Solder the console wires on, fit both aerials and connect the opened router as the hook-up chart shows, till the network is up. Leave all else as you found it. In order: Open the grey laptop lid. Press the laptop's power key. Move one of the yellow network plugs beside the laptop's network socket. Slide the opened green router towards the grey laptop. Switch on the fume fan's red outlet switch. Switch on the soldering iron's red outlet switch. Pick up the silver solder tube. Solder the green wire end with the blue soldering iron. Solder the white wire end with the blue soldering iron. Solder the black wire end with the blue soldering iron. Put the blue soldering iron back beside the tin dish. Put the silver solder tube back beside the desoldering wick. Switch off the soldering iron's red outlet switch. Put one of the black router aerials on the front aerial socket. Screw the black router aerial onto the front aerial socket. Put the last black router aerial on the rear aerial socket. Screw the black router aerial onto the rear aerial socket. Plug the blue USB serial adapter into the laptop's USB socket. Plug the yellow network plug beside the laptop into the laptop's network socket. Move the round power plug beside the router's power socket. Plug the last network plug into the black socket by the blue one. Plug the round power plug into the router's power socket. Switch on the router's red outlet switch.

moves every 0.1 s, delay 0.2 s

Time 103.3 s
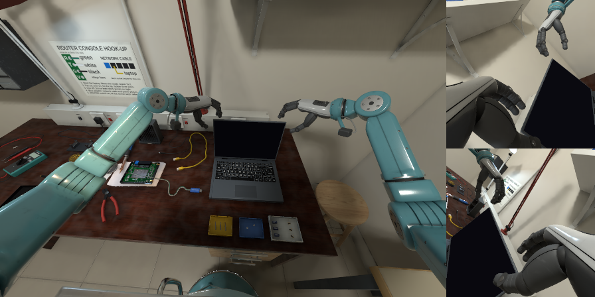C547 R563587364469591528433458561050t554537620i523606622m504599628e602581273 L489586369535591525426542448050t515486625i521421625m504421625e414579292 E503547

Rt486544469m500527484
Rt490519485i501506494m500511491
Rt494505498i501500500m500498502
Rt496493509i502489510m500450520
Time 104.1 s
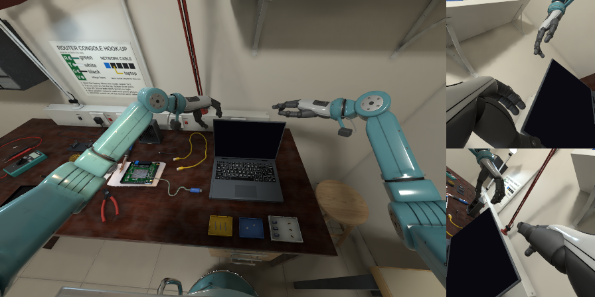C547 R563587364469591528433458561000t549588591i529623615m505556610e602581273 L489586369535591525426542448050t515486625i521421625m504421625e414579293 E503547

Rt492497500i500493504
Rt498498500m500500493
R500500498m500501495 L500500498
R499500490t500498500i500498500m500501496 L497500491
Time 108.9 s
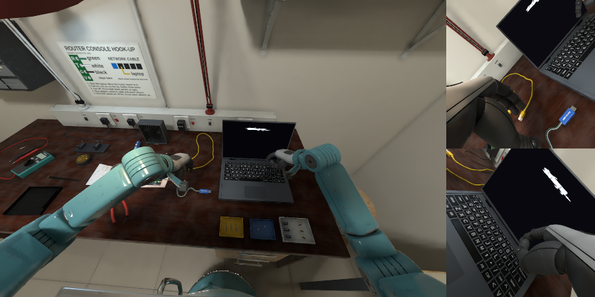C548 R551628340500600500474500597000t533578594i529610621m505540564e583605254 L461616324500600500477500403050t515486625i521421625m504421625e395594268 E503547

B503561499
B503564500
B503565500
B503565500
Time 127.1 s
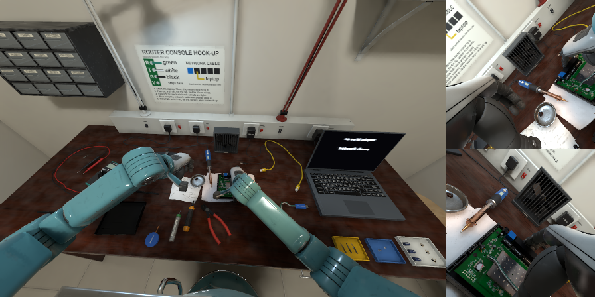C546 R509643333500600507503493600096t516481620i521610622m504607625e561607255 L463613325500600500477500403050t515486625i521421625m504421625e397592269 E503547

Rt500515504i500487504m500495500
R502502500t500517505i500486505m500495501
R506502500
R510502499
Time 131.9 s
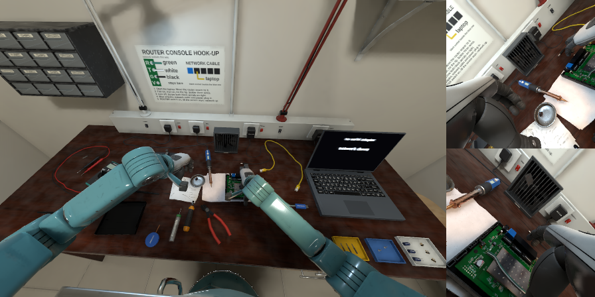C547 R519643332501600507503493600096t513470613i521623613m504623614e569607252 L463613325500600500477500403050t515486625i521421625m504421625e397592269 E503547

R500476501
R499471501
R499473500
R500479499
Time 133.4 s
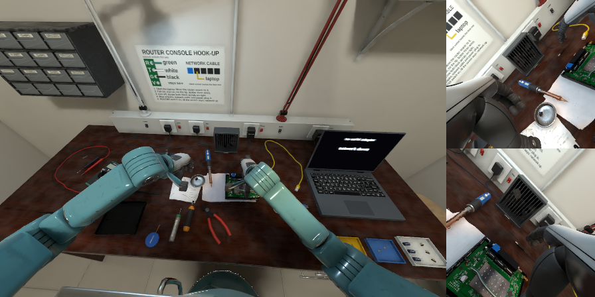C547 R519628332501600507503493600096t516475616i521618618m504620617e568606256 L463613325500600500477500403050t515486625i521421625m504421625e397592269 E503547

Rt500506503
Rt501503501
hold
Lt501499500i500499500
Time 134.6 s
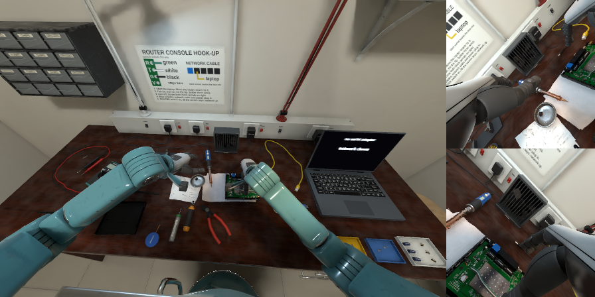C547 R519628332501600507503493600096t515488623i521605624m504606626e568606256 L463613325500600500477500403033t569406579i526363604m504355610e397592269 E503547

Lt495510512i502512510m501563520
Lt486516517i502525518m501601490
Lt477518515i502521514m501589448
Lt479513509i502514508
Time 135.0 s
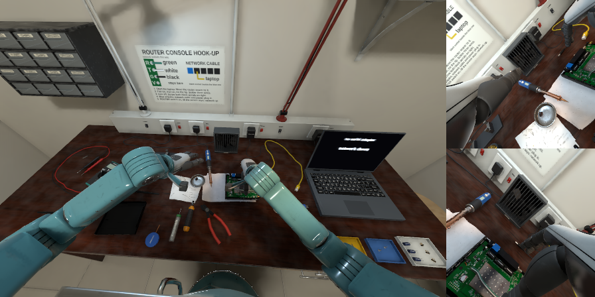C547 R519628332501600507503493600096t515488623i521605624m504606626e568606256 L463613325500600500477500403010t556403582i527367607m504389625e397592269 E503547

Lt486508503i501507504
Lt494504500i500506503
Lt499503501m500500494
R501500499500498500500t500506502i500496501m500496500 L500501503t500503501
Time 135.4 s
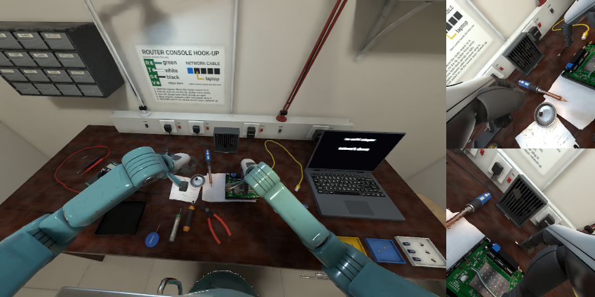C547 R519628332501600507503493600096t515488623i521605624m504606626e568606256 L463613325500600500477500403000t533419594i529386619m505460569e397592269 E503547

R502500497500490500500t500512502i500490501m500491500 L501503512502499500500
R503500495500482500500t500514501i500488501m500489500 L503506523504498499500
R504500493500475500500t500510500m500489500 L504509535505497499500
R505500491500471501500t500508499i500492499m500489500e537488501 L505512545507497499500
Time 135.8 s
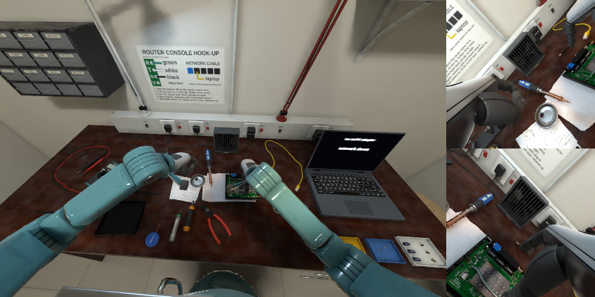C547 R519628331500600507493493599087t515496625i521597627m504600626e573605256 L463614328500600502478502403000t533422595i529390621m505460564e398592270 E503547

R505500491500469501500t500510500i500491500m500488500 L505513551508497499500
R505500490499468500500t500511500i500490500m500488500 L506514553508496499500
R505499491499468500500t500512500i500489500m500488500 L506513553509496499500
R505500491500468501500t500510500i500490500m500488500 L505513553509496498500
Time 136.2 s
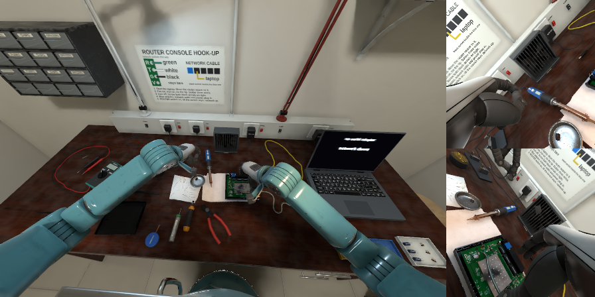C547 R521628327497600507453493588063t515508625i521586626m504586626e588599256 L465619348501599511482511402000t533422595i529390621m505460564e406593275 E503547

R505500491500468501500t500509500i500488500m500488500 L505514553509496498500
R505500491499468501500t500509500i500494500m500494500 L505514553509496499500e526494519
R506500491499469500500t500503500i500494500m500495500 L506513551509497499500
R505500491500469500500t500504500 L505512548507497499500
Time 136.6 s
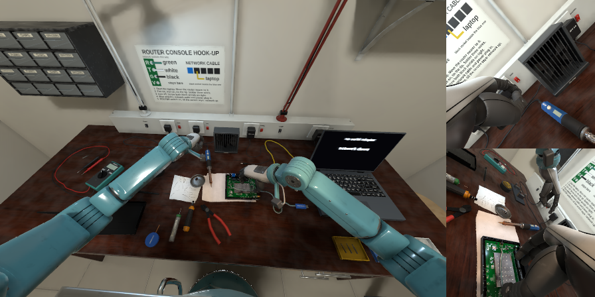C547 R523628323495600505418493557037t515520625i521573626m504572626e598591260 L468625370502597522488522403000t533422595i529390621m505460564e417592283 E503547

R505500491500468500500t500504499i500494499m500496499 L504512541505498499500
R505500491500468500500t500502500i500499500m500499500 L502510533
R504499491500468500500 L501508526
R504499491500468500500 L501505520
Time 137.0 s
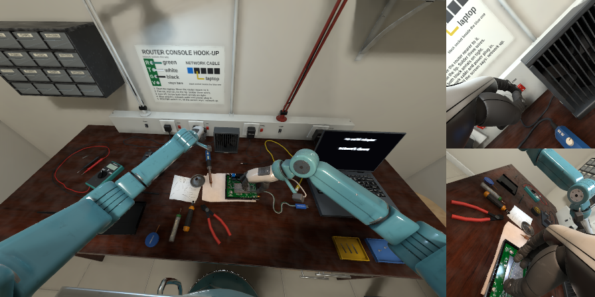C547 R525628319493600502401493515027t515525624i521567625m504568625e599586265 L470630389502595530492530405000t533422595i529390621m505460564e429587291 E503547

R505500491500468500500 L501502514
R505500490500468500500 L501499510
R504500491500469499500 L501497509
R504500491500469499500 L500498508
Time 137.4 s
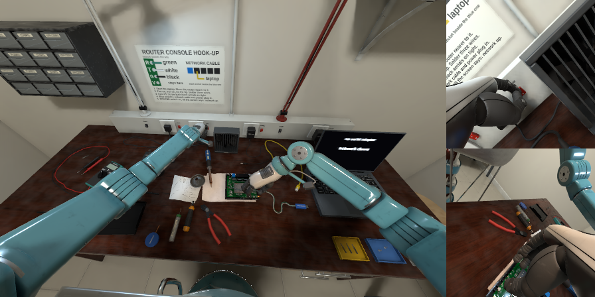C547 R527628315493600499405493469028t515525625i521568626m504568626e595584272 L470632397502595530492530405000t533422595i529390621m505460564e435582295 E503547

R504500491501468499500 Li500497499
R505500491501468499500 Li500494498
R504500492500469499500 Li501492498
R504500492500469500500 L499501499i501491497
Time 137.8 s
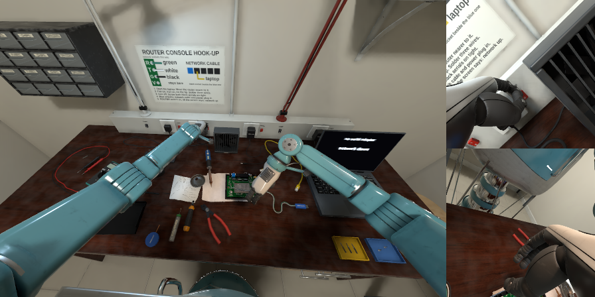C546 R529628311494600498429494429028t515525625i521568626m504568626e589581279 L470631399503595531492531405000t533422595i528396623m505460564e437580297 E503547

R504500491501468500500e491484516 L499500490
R504500491501468499500e496475519 L498499480
R504499491502469499500e496473519 L495497471500499500500
R504500490501469500500e494474517 L487497471500497500500i500501501
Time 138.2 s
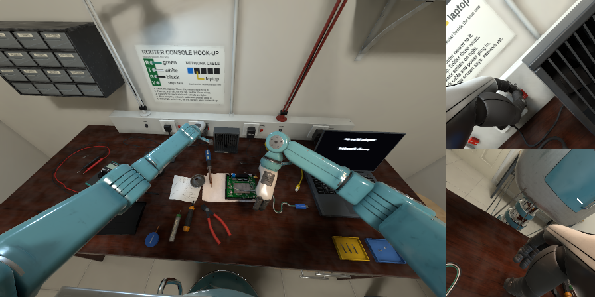C547 R531628307496600497469495405028t515525625i521568626m504568626e585575285 L470631397503595531492531405000t533422595i529389621m505460564e432584293 E503547

R505500490501469500500e493475515 L474497481500494500500i500503501
R505500490501469499500e491477514 L461499492499492500500
R504500491501469500500e490476514 L451500500499490500500
R504499491501469500500e491479511 L447501502500489500500
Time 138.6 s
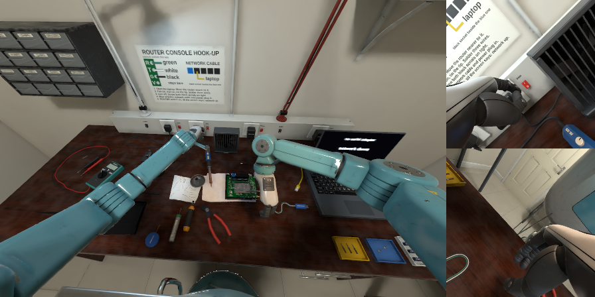C547 R533628303498600497514498401028t515525625i521568626m504568626e583565292 L462630387501595531498531405000t533422595i529389621m505460564e421590286 E503547

R504499490501469500500e490480510 L447500503500489500500
R504500490501469499500e490483508 L453501507500490500500
R504500491501469499500e491485507 L468504516500493500500
R504500491501471500500e492484506 L484506523500496500500
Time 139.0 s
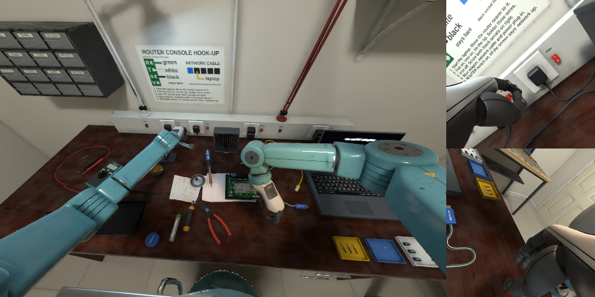C547 R535628299499600498557499418028t515525625i521568626m504568626e579556296 L440630388496595531512531406000t533422595i529390621m505460564e413589284 E503547

R504499493501477500500e493486505 L496505523
R503499495501484500500 L500502518
R501500497500492500500 L501501513
L501499510
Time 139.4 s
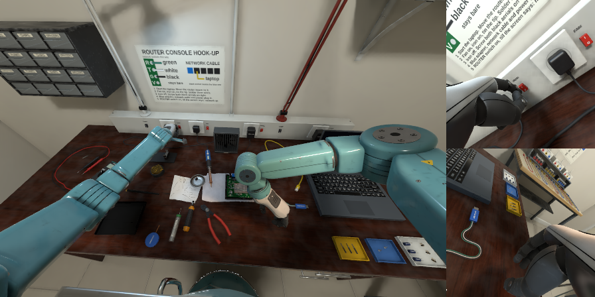C547 R536627295500600500583500445028t515525625i521568626m504568626e576551298 L434632397495595530517530406000t533422595i529390621m505460564e419584290 E503547

L501498509
L501497508i500499500
Li500497499
hold
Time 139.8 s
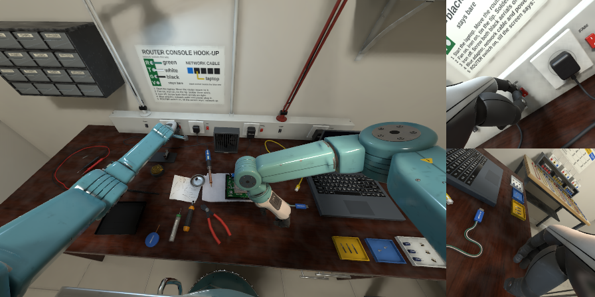C546 R536627295500600500586500448028t515525625i521568626m504568626e576551298 L434631401495595530517531406000t533422595i528395622m505460564e423581294 E503547

Li501494498
L500501499i501493498
L500500490i501492497
L499498480i501491497
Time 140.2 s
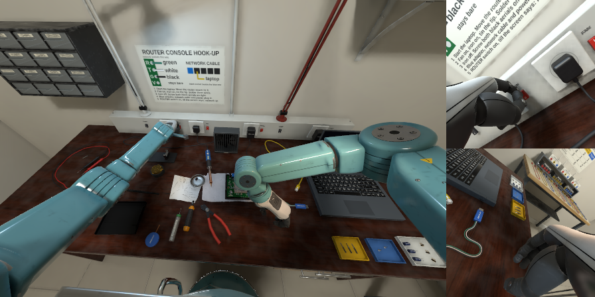C546 R536627295500600500586500448028t515525625i521568626m504568626e576551298 L434631401495595531517531407000t533422595i528396623m505460564e422582294 E503547

L498497470
L498495466i500500501e471515474
L498494464i500502501
L500494465499503501500i500503501
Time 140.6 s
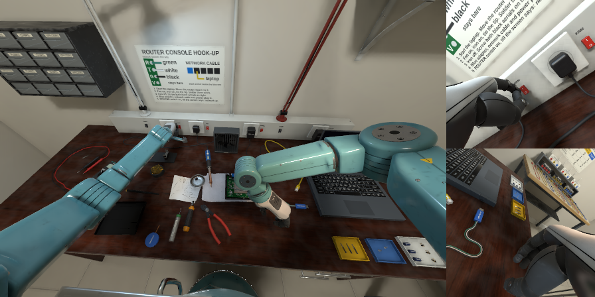C547 R536627295500600500586500448028t515525625i521568626m504568626e576551298 L434630392495595531517531407000t533422595i529387620m505460564e413588284 E503547

L507494470498509501500
L516495477496517502500
L524497485495524503500
L528498490494529504500
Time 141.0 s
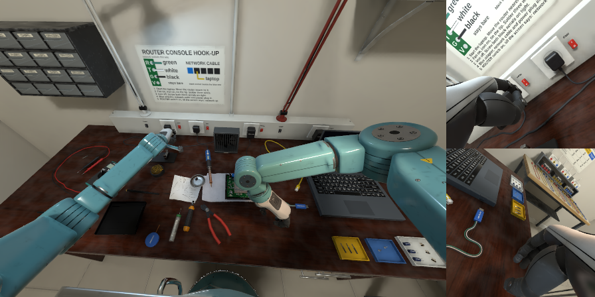C547 R536628295500600500586500448028t515525625i521568626m504568626e576551298 L435627378496595530509530405000t533422595i529390621m505460564e403590276 E503547

L530498491494531504500
L531498491494531503500
L531498492494531503500
L531498492494531503500
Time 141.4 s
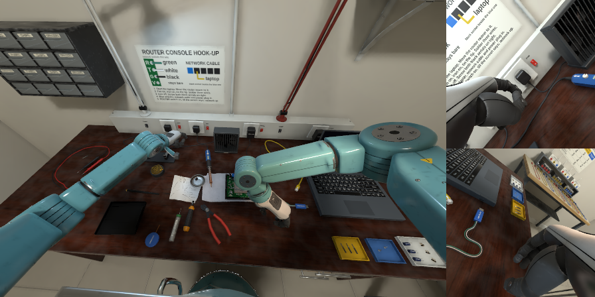C547 R536628295500600500586500448028t515525625i521568626m504568626e576551298 L447626373501597523468522408000t533422595i529390621m505460564e399584280 E503547

L531497492494531503500
L531497492494531503500
L531497492494531503500
L531498491494531504500
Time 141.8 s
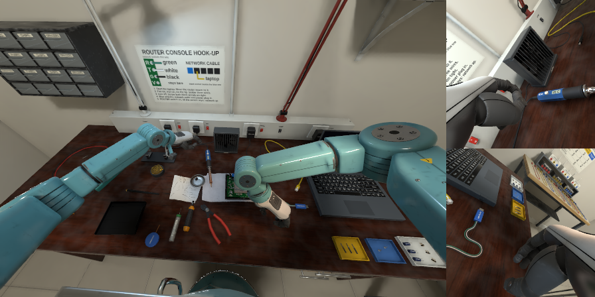C547 R536628295500600500586500448028t515525625i521568626m504568626e576551298 L461626369504599513430512430000t533422595i529390621m505460564e402577288 E503547

L531498491495531504500
L530498492495528503500
L524498494496523502500
L516498495497516502500
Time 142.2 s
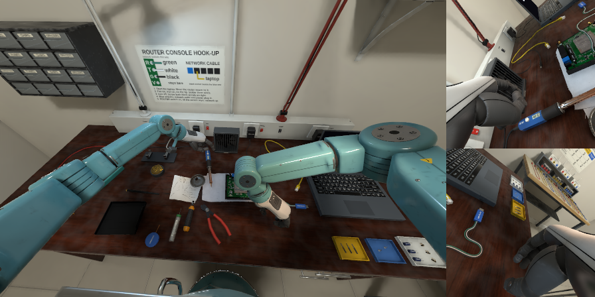C547 R536628295500600500586500448028t515525625i521568626m504568626e576551298 L473625365502600504406503467000t533422595i529390621m505460564e416573297 E503547

L507499498
L502500499499502501500
hold
hold
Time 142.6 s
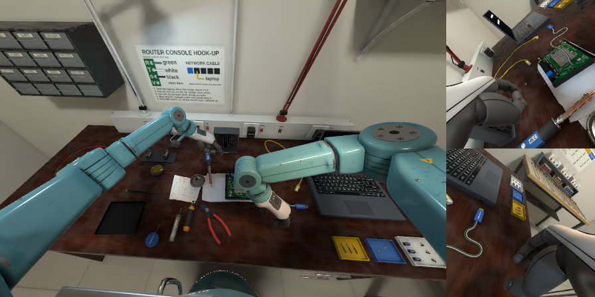C547 R536628295500600500586500448028t515525625i521568626m504568626e576551298 L479625363500600500401500485000t533422595i529390621m505460564e423571300 E503547

hold
hold
hold
hold
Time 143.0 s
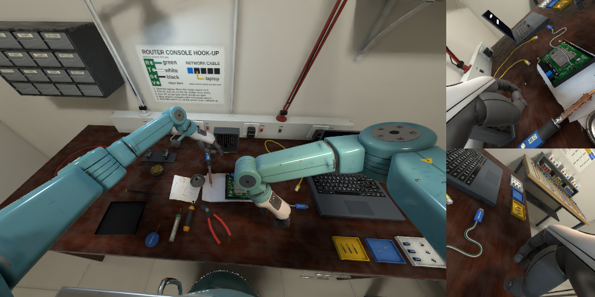C547 R536628295500600500586500448028t515525625i521568626m504568626e576551298 L479625363500600500401500485000t533422595i529390621m505460564e423571300 E503547

hold
hold
hold
hold
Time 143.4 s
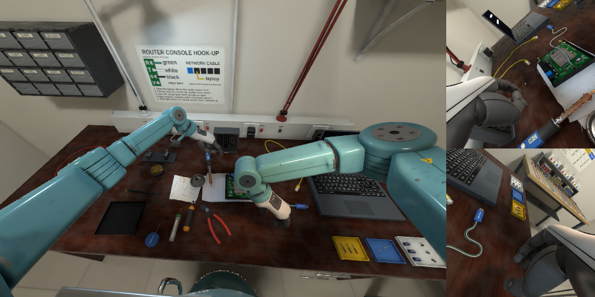C547 R536628295500600500586500448028t515525625i521568626m504568626e576551298 L479625363500600500401500485000t533422595i529390621m505460564e423571300 E503547

hold
hold
hold
hold
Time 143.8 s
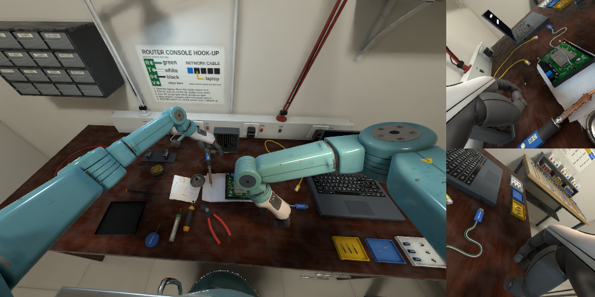C547 R536628295500600500586500448028t515525625i521568626m504568626e576551298 L479625363500600500401500485000t533422595i529390621m505460564e423571300 E503547

hold
hold
hold
hold
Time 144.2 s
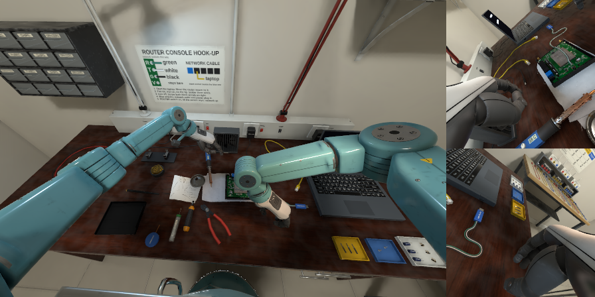C547 R536628295500600500586500448028t515525625i521568626m504568626e576551298 L479625363500600500401500485000t533422595i529390621m505460564e423571300 E503547

hold
hold
hold
hold
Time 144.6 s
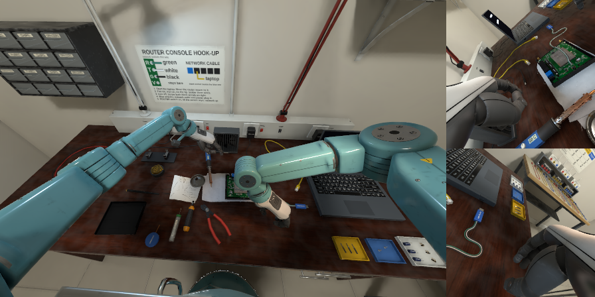C547 R536628295500600500586500448028t515525625i521568626m504568626e576551298 L479625363500600500401500485000t533422595i529390621m505460564e423571300 E503547

hold
hold
hold
hold
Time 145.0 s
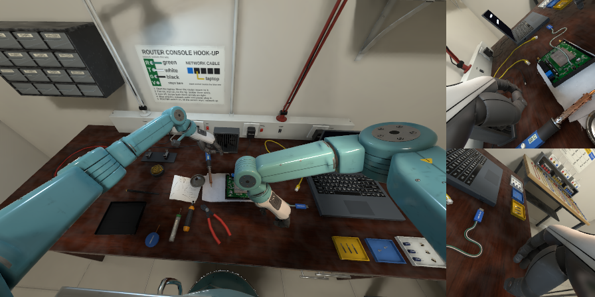C547 R536628295500600500586500448028t515525625i521568626m504568626e576551298 L479625363500600500401500485000t533422595i529390621m505460564e423571300 E503547

hold
hold
hold
hold
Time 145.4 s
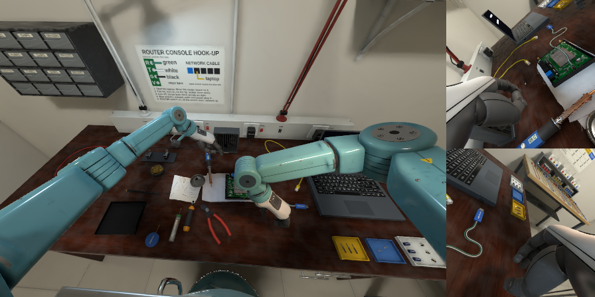C547 R536628295500600500586500448028t515525625i521568626m504568626e576551298 L479625363500600500401500485000t533422595i529390621m505460564e423571300 E503547

hold
hold
hold
B500500501
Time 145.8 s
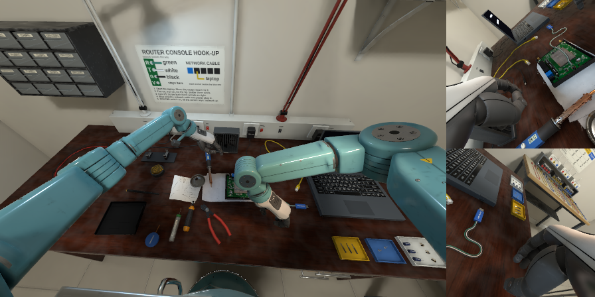C547 R536628295500600500586500448028t515525625i521568626m504568626e576551298 L479625363500600500401500485000t533422595i529390621m505460564e423571300 E503547

B499506509
B497517523
B494530538
R497499500 B492540551
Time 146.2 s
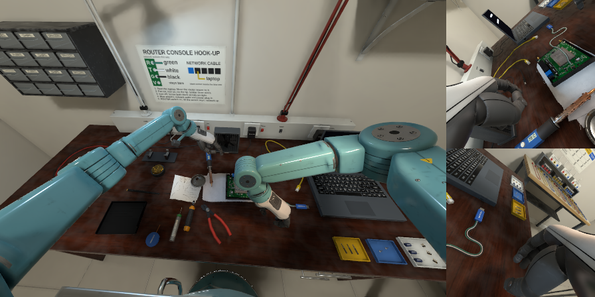C547 R534628295499600500586501450028t515525625i521568626m504568626e570551300 L476624363499600500401499484000t533422595i529390621m505460564e417571298 E503547

B490546561
B489550566
B488551568
B489549565
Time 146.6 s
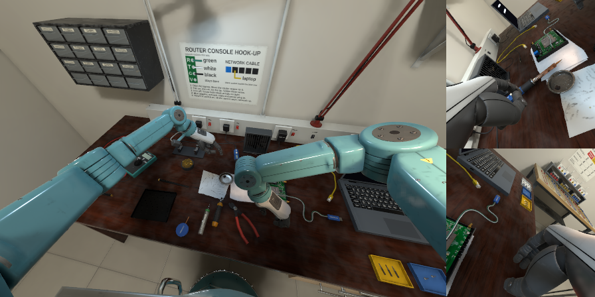C546 R530627300500600500588500452028t515525625i521568626m504568626e565551306 L470625366500600500402500481000t533422595i529390621m505460564e411571298 E503547

B490544559
B492536548
B495526535
B498514519
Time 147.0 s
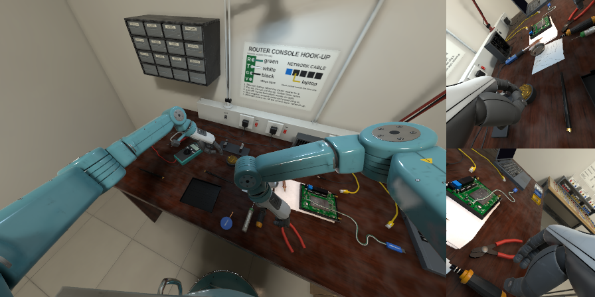C546 R531629296500600500588500452028t515525625i521568626m504568626e568552302 L471626362500600500402500481000t533422595i529390621m505460564e415572295 E503547

hold
hold
hold
hold
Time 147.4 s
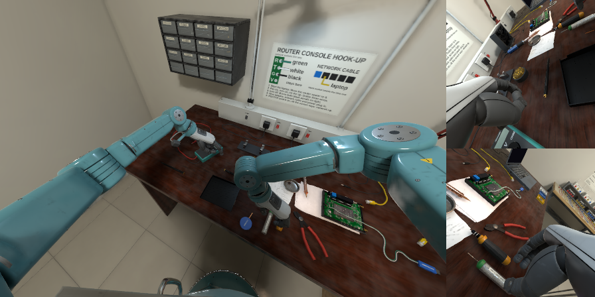C547 R540631295500600500585500448028t515525625i521568626m504568626e580555297 L483629363500600500401500485000t533422595i529390621m505460564e427575300 E503547

hold
hold
hold
hold
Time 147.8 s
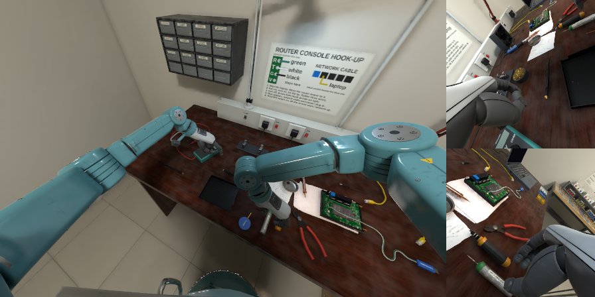C547 R540631294500600500586500449028t515525625i521568626m504568626e579554297 L482628361500600500401500484000t533422595i529390621m505460564e426574298 E503547

hold
hold
hold
hold
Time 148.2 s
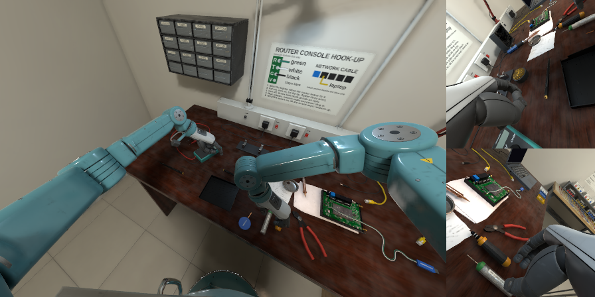C547 R539631294500600500586500449028t515525625i521568626m504568626e579554297 L482628361500600500401500484000t533422595i529390621m505460564e426574298 E503547

hold
hold
hold
hold
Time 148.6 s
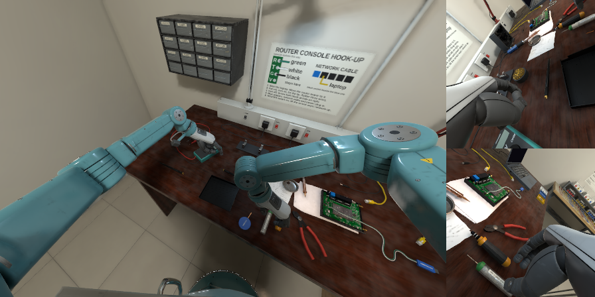C547 R539631294500600500586500449028t515525625i521568626m504568626e579554297 L482628361500600500401500484000t533422595i529390621m505460564e426574298 E503547

hold
hold
hold
hold
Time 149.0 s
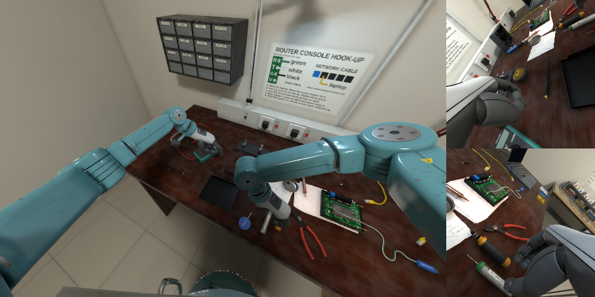C547 R539631294500600500586500449028t515525625i521568626m504568626e579554297 L481628361500600500401500484000t533422595i529390621m505460564e426574298 E503547

hold
hold
hold
hold
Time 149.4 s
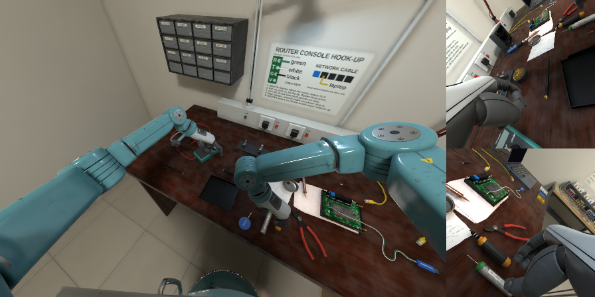C547 R539631294500600500586500449028t515525625i521568626m504568626e579554297 L481628361500600500401500484000t533422595i529390621m505460564e426574298 E503547

hold
hold
hold
hold
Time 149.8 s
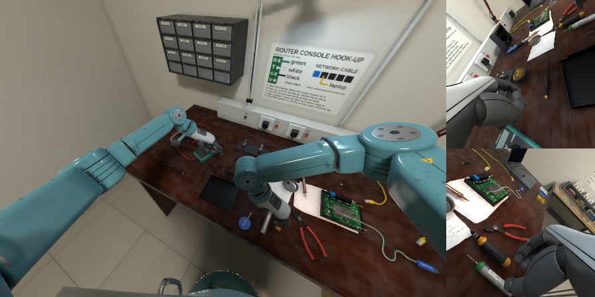C547 R539631294500600500586500449028t515525625i521568626m504568626e579554297 L482628361500600500401500484000t533422595i529390621m505460564e426574298 E503547

hold
hold
hold
hold
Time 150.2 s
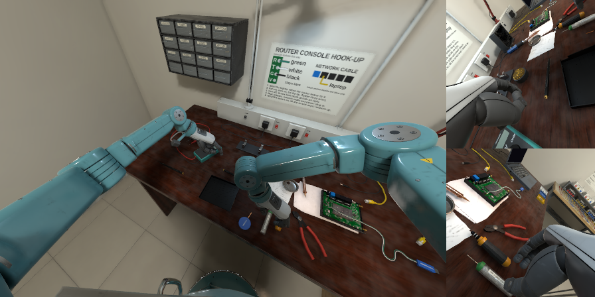C547 R539631294500600500586500449028t515525625i521568626m504568626e579554297 L482628361500600500401500484000t533422595i529390621m505460564e426574298 E503547

hold
hold
hold
hold
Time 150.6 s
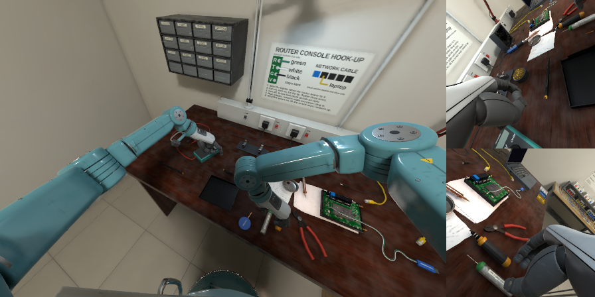C547 R539631294500600500586500449028t515525625i521568626m504568626e579554297 L482628361500600500401500484000t533422595i529390621m505460564e426574298 E503547

hold
hold
hold
hold
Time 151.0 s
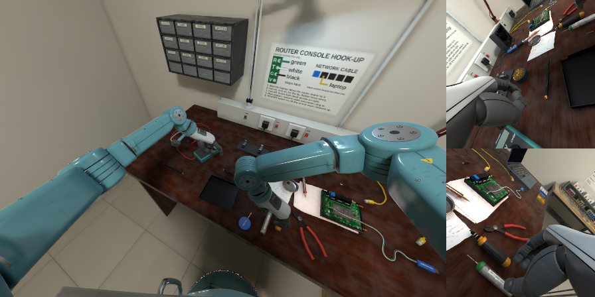C547 R539631294500600500586500449028t515525625i521568626m504568626e579554297 L482628361500600500401500484000t533422595i529390621m505460564e426574298 E503547

hold
hold
hold
hold
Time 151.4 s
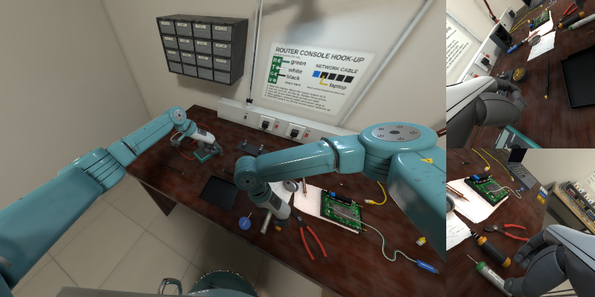C547 R539631294500600500586500449028t515525625i521568626m504568626e579554297 L482628361500600500401500484000t533422595i529390621m505460564e426574298 E503547

hold
hold
hold
hold
